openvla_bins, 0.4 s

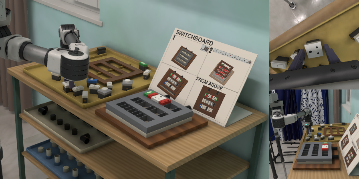R -281 -30 1920, -4 91 41, -45 -39 80, 57. Base. Camera 818, 5 -91 -41

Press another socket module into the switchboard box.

128 128 128 128 128 128 9 128 128 128
